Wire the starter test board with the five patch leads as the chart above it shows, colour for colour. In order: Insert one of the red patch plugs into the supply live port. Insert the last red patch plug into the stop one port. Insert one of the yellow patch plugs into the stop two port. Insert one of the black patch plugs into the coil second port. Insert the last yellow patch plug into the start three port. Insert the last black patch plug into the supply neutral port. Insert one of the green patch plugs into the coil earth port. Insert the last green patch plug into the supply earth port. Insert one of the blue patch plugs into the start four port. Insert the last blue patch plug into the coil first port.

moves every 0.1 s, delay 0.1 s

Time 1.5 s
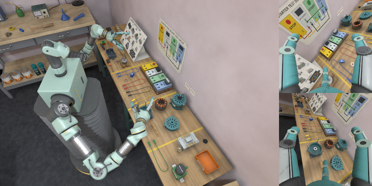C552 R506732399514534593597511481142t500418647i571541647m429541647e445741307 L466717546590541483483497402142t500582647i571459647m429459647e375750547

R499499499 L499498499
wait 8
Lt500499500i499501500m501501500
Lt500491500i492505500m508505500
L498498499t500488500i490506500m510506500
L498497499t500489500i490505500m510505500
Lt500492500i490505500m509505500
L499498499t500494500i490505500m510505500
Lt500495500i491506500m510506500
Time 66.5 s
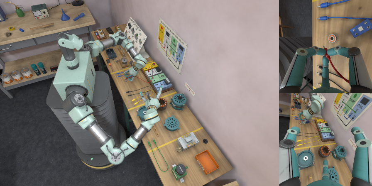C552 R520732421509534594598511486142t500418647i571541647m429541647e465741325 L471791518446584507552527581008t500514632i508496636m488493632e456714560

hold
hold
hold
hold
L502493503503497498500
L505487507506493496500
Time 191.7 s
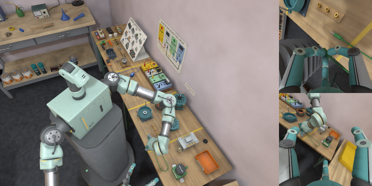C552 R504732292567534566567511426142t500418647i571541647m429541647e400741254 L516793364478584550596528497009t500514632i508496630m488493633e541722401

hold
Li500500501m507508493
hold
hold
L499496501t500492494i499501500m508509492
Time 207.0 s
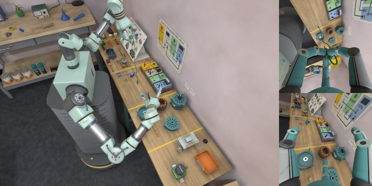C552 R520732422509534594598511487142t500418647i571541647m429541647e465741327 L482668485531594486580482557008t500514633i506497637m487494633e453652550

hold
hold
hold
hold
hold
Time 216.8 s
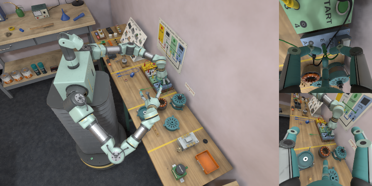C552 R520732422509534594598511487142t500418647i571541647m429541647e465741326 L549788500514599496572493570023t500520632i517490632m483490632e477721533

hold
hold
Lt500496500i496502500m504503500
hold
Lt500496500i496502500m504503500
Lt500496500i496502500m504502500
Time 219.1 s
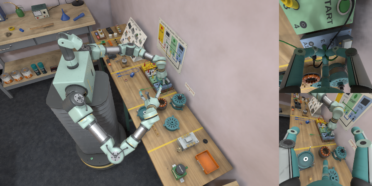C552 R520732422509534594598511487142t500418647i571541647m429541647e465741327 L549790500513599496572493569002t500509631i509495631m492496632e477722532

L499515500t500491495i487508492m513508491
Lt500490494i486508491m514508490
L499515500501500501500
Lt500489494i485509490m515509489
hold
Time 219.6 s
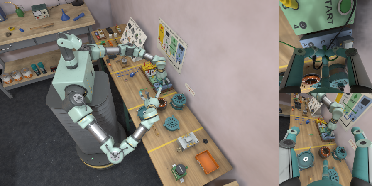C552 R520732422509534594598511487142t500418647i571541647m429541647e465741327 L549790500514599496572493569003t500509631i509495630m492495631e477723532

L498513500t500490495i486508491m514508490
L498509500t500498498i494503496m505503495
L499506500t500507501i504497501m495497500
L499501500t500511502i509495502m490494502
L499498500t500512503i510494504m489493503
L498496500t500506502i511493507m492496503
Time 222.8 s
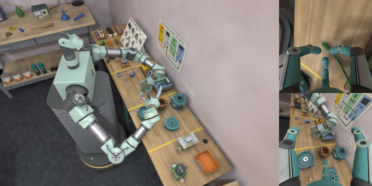C552 R520732422509534594598511487142t500418647i571541647m429541647e465741326 L507801495445584496535527590026t500521633i518489633m482490633e479727525

L487518500
L493510500
L496504500500500499500
hold
hold
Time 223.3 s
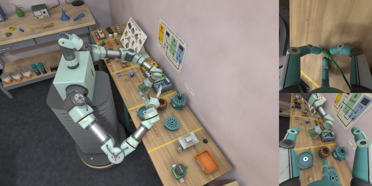C552 R520732422509534594598511487142t500418647i571541647m429541647e465741326 L503806494446584497535526590025t500521633i518489633m483489633e476732527

hold
Lt500496500i496502500m503503500
Li495503500m504503500
Lt500496500m504503500
L498501500t500496500i495503499m504503500
Lt500496500i500500499m504503500
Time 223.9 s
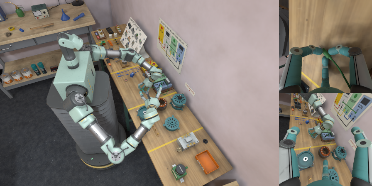C552 R520732422509534594598511487142t500418647i571541647m429541647e465741327 L503806494446584497535526590017t500517632i514492633m486492633e476732528

Lt500501500i499500500m500501500
Lt500500499i496501498m502502498
Lt500498498i495503497m504503496
hold
Li497502499
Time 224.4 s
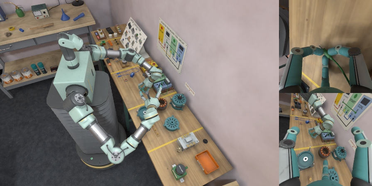C552 R520732422509534594598511487142t500418647i571541647m429541647e465741327 L503806494446584496535527590013t500516632i512493631m489493632e476732528

L498501500i499501501m503502498
hold
hold
L498502500
Li500500502m502504498
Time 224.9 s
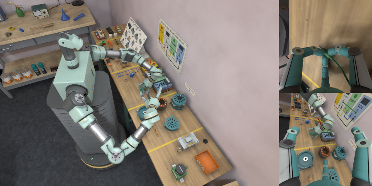C552 R520732422509534594598511487142t500418647i571541647m429541647e465741327 L503806494446584496535526590011t500515632i511494630m489493632e476732527

hold
L498501500
L499498500
L500494501
L501488501
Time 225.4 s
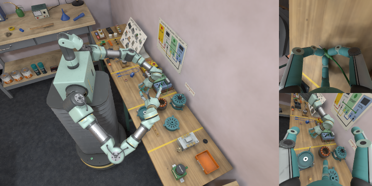C552 R520732422509534594598511487142t500418647i571541647m429541647e465741327 L503806494446584496535527590011t500515632i511494631m489493632e476732527

L502482501t500498498m502503498
L501484500t500499499i501499501m501502499
hold
hold
Li499500499
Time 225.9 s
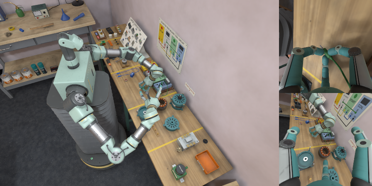C552 R520732422509534594598511487142t500418647i571541647m429541647e465741326 L504802494446584496535527590012t500515632i512494632m489493632e477729529

hold
L499497500t500498499i498501498
L501488500t500497498i497502498m503503497
L503479501
L504473501t500496498m504504497
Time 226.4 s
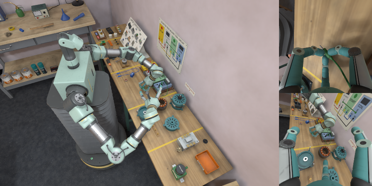C552 R520732422509534594598511487142t500418647i571541647m429541647e465741326 L504800494446584496535527590010t500515631i510495630m489493632e477729529

L503475501t500495498i497501499m505505497
L502482500t500494497i497502498m506506495
Li497502498
hold
Li499501500m506507494
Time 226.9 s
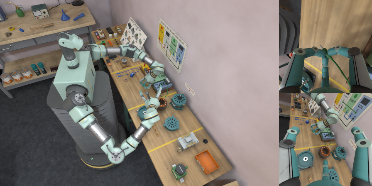C552 R520732422509534594598511487142t500418647i571541647m429541647e465741326 L506792495446584496535527590008t500515632i507496629m489493632e478723530

hold
hold
L498496500t500493495i499501500m508508493
L498493500t500490493i495503497m512510489
Lm512511489
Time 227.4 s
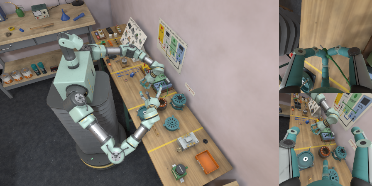C552 R520732422509534594598511487142t500418647i571541647m429541647e465741326 L506792495446584496535527590008t500515632i507496628m489493632e478723530

Li495503498
Lt500489492i497502500m511512488
Li499501502
hold
Li500500503
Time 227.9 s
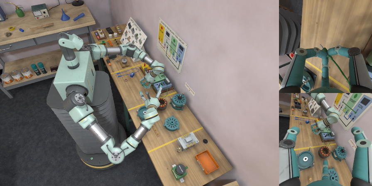C552 R520732422509534594598511487142t500418647i571541647m429541647e465741326 L506791495446584496535527590005t500515632i504498626m490493633e478722530

hold
Lt500489491i501499504m511513487
hold
hold
Lt500488491i506497507
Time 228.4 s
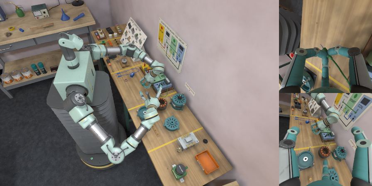C552 R520732422509534594598511487142t500418647i571541647m429541647e465741326 L506791495446584496535527590005t500515632i504498626m490493633e478722530

Li499500504
Li496501502
Li493503500m511513486
Li493503501
hold
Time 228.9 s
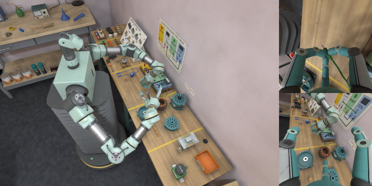C552 R520732422509534594598511487142t500418647i571541647m429541647e465741326 L506791495446584496535527590007t500515633i505497630m488494633e478722530

hold
hold
hold
L502489500499501498500
L506477499498502495500
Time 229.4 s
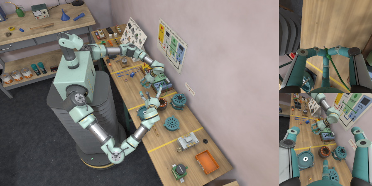C552 R520732422509534594598511487142t500418647i571541647m429541647e465741326 L506791495446584496535527590007t500515633i505497634m488494633e478722530

L512461498496504491500
L515449497494506487500
L520437497493508484500e500469513
L524429498493509482500e500463512
L530427502493509481500
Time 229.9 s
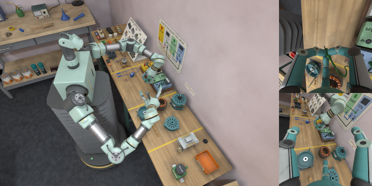C552 R520732422509534594598511487142t500418647i571541647m429541647e465741326 L513772493460591494547526584007t500515633i505497634m488494633e478713536

L536430508493510481500
L543436515493510480500
L548443524494511480500
L549452535495511478500
L545462545496512477500
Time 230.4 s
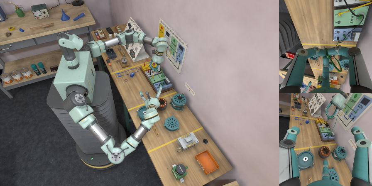C552 R520732422509534594598511487142t500418647i571541647m429541647e465741326 L531745499486598488565518574007t500515633i505497634m488494633e477696539

L528483557497512475500
L508505566497512475500
L489524572498511477500
L479534571499510479500
L476542564499508482500
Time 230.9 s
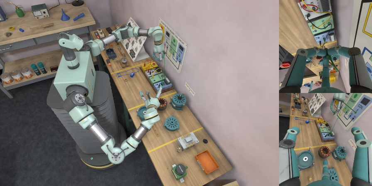C552 R520732422509534594598511487142t500418647i571541647m429541647e465741326 L540743524518597483580495560007t500515633i505497634m488494633e466697554

L476550556500506486500
L478559545500504491500
L481566535
L486569522
L491566512
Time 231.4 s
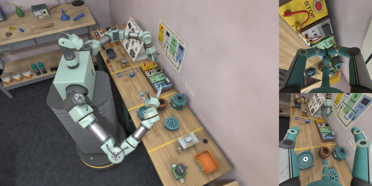C552 R520732422509534594598511487142t500418647i571541647m429541647e465741327 L532767546532593481582482554007t500515633i505497634m488494633e444711569

L494553499
L495539491
L496521484
L495509483
L496502487
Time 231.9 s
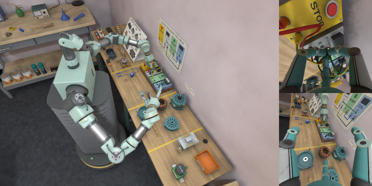C552 R520732422509534594598511487142t500418647i571541647m429541647e465741327 L530787545532593481582482554007t500515633i505497634m488494633e441721568

hold
hold
hold
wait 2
L499501496
L499503495501499500500
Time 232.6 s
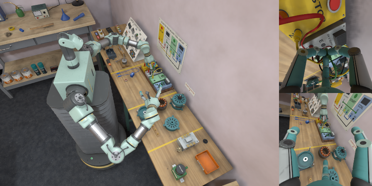C552 R520732422509534594598511487142t500418647i571541647m429541647e465741327 L529787543532593481582482554007t500515633i506497634m488494633e441721568

L499504495
L499504495
L499504496501500500500
L499504497
L499504497
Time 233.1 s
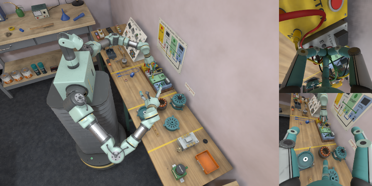C552 R520732422509534594598511487142t500418647i571541647m429541647e465741327 L529789542532593482582482554007t500515633i506498634m488494633e442722568

L499504497
L499504498
L499503499
L498503499
L498503498i502497505
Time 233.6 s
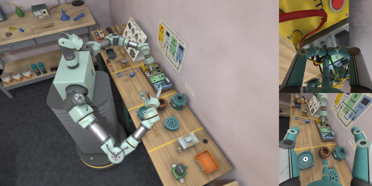C552 R520732422509534594598511487142t500418647i571541647m429541647e465741327 L529790542532593482582482554008t500515633i506498634m487495632e442723567

L498503497
L498504496i503496505
L499504496i503495504
L500504497i502497503
L499505498
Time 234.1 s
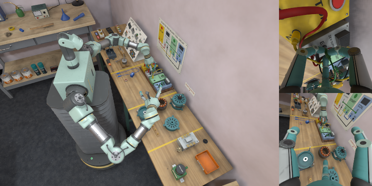C552 R520732422509534594598511487142t500418647i571541647m429541647e465741327 L529791542533593482582481553011t500515632i512495641m488494631e442723567

L498506499
L497506499
hold
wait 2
L498506499
L498506500
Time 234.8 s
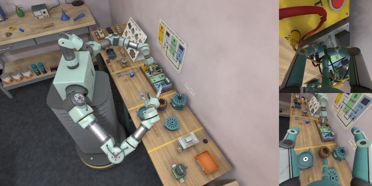C552 R520732422509534594598511487142t500418647i571541647m429541647e465741327 L530791542533593482582481553012t500514631i513495642m488494631e442723567

L497506500
L496506500
L495505499
L496504498
L497504497
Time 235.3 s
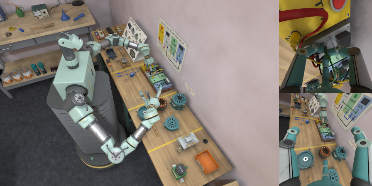C552 R520732422509534594598511487142t500418647i571541647m429541647e465741327 L529792542532593482582481553012t500514631i513495642m488494631e442724567

L498505497
L499505498
hold
L497505499
hold
